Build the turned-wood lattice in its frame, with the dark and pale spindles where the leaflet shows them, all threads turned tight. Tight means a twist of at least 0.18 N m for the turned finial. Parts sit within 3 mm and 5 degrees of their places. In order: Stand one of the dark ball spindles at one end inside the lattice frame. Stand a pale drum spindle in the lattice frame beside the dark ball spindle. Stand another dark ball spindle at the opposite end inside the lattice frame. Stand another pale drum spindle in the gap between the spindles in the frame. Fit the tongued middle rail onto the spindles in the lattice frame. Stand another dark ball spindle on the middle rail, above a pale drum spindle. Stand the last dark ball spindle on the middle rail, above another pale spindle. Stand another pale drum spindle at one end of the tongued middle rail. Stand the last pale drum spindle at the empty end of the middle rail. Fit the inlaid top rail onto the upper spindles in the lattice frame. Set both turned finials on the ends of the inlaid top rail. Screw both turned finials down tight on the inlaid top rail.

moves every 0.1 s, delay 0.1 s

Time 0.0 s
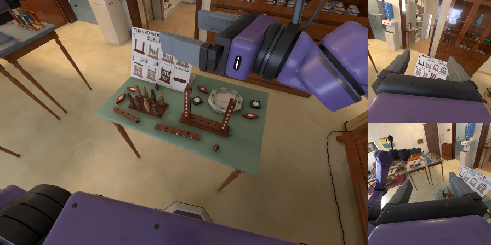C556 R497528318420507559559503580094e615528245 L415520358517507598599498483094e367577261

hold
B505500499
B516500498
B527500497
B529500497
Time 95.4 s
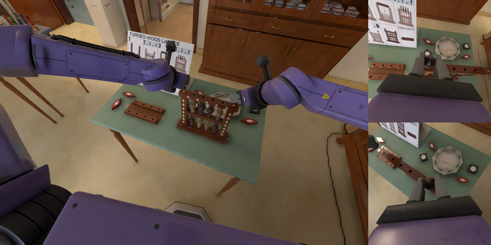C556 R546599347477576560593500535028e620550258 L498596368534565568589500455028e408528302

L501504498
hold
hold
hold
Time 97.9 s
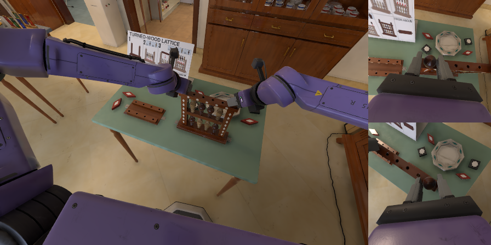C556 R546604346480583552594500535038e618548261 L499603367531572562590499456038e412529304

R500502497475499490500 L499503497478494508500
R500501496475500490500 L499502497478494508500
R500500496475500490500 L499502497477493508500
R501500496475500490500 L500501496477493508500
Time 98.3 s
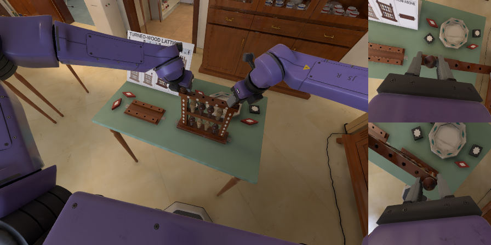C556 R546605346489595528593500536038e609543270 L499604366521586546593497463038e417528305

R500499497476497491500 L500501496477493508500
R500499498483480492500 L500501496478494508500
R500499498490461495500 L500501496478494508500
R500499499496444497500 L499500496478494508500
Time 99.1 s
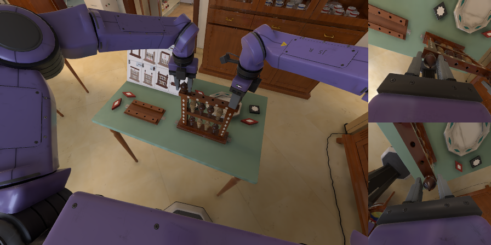C556 R546605345500600500552500586038e596539278 L498605364501600504598500482038e434531311

R499499499500432500500 L500499500499428500500
R499499499500432501500 L499500500500425500500
R500500500500432501500 L500500500500424500500
R500500500500432501500 L500500500500423500500e506492495
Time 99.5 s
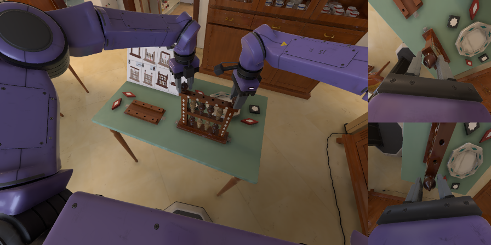C556 R546604345500600500482500598038e596538278 L499604364500600500587500550038e437530311

R500500500500432500500 L500500500500423500500
R500500500500432500500 L500500499500423500500
R500500500500435500500 L500500499500423500500
R500500500500452500500 L500499500500423500500
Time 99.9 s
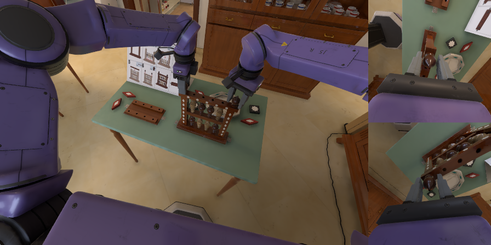C556 R546605345500600500421500562038e596538278 L499605364500600500523500597038e438528310

L500500500500427500500
L500500500500446500500
L500500500500468500500
hold
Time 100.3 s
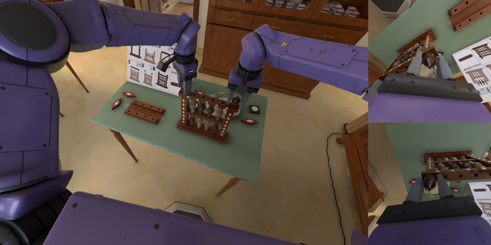C556 R546605345500600500403500525038e596538278 L499605364500600500449500586038e440526308

R500499500500500500462 L499499500500495500462
hold
hold
hold
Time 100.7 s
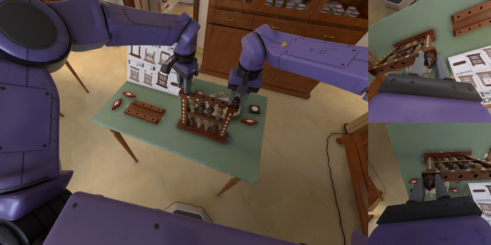C556 R546605345500600500403500524028e596538278 L499605364500600500439500579029e441526308

R500500500500504500500 L500500500500504500500
R500500500500523500500 L500500500500523500500
R500500500500545500500 L500500500500545500500e497503502
R500500500500563500500 L500500500500563500500
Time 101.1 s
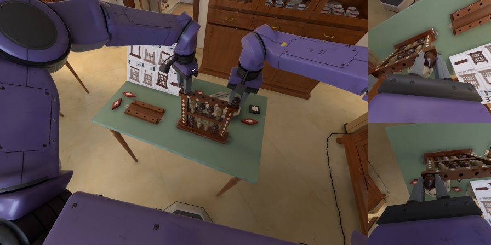C556 R546605345500600500406500535028e596538278 L499605364500600500448500585028e440526308

R500500500500572500500 L500500500500572500500
R500500500500576500500 L500500500500576500500
R500500500500577499500 L500500500500577500500
R500500500500577499500 L500500500500578500500
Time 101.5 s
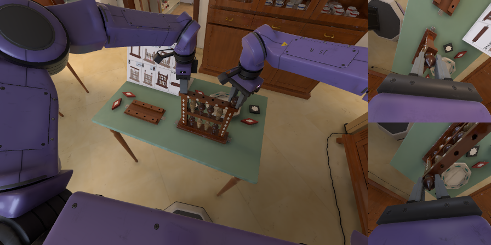C556 R546605345500600500455500589028e596539278 L499605364500600500519500598028e439528309

R500500500500577500500 L500500499500578500500
R500500500500578500500 L500500499500578500500
R500500500500578500500 L500500499500577500500e496504503
R500500500500578500500 L500500499500577500500
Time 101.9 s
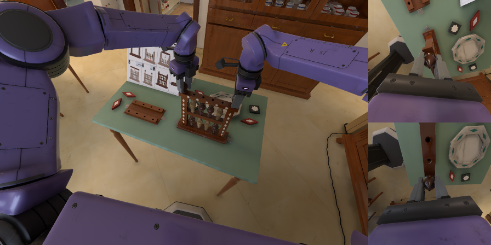C556 R546605344500600500534500594028e597539278 L499605364500600500585500552028e436530311

R500500500500578500500 L500500499500578500500
R500500500500578500500 L500500499500578500500
R500500500500578500500 L500500499500578500500
R500500500500578500500 L500500499500578500500
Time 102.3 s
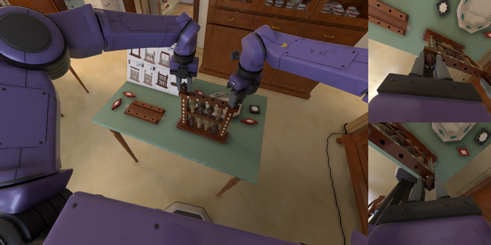C556 R546605344500600500592500538028e597539278 L499605364500600500596500473028e435532312

R500500500500577500500 L500500499500578500500
R500500500500577500500 L500500500500578500500
R500500500499578500500 L500500500500577500500
R500500500499578500500 L500500500500577500500e499502501
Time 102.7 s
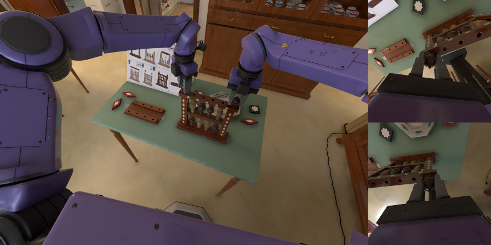C556 R546605344500600500591500459028e597540278 L499605364500600500545500411028e434534313

R500500500499578500500 L500500500500577500500
R500500500500578500500 L500500500500578500500
R500500500500578499500 L500500500500578500500
R500500500500578499500 L500500500500578500500
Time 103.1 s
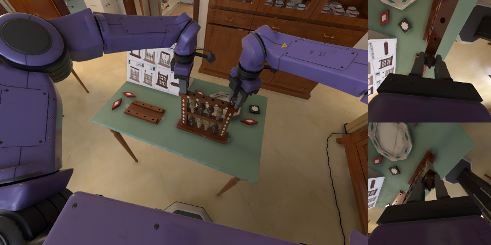C556 R546605345500600500541500409028e597540279 L499605364500600500476500403028e434534313

R500500500500577500500 L500500500500578500500
R500500500500577500500 L500500500500578500500
R500500500500574500500 L500500500500574500500
R500500500500555500500 L500500500500555500500
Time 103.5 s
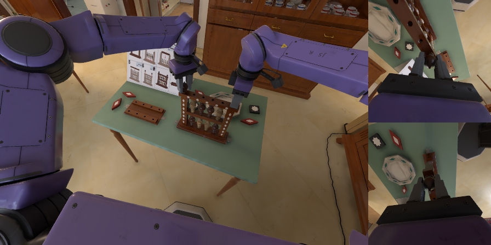C556 R546605345500600500452500413028e598541279 L499605364500600500408500462028e433536314

R500500500500533500500
hold
L500500500500505500500
hold
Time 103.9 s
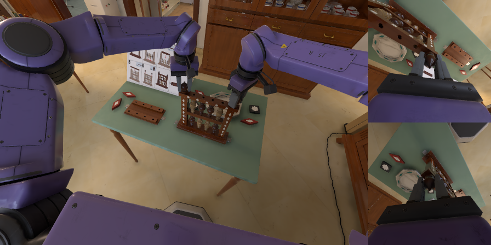C556 R546605345500600500423500437028e598541279 L499605364500600500400500498028e433536314

hold
hold
R500500500500500500510 L500500500500500500510
R500500500500500500509 L500500500500500500509
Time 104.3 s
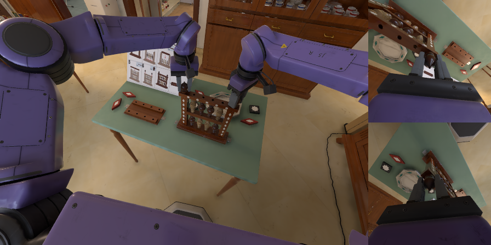C556 R546605345500600500422500437028e598541279 L499605364500600500400500499031e433536314

hold
hold
R500500500500496500500 L500500499500496500500
R500500500500477500500 L500500499500477500500
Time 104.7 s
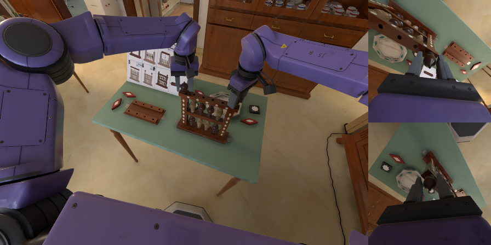C556 R546605345500600500422500437037e598541279 L499605364500600500400500499037e433536314

R500500500500455500500 L500500500500455500500e502496498
R500500500500437500500 L500500500500437500500
R500500500500428500500 L500500500500428500500
R500500500500424500500 L500500500500424500500
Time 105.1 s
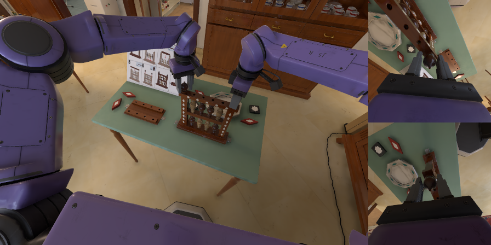C556 R546605345500600500457500410037e598541279 L499605364500600500411500455037e433536314

R500500500500423500500 L500500500500423500500
R500500500500422500500 L500500500500422500500
R500500500500422500500 L500500500500422500500
R500500500500422500500 L500500500500422500500e502495497
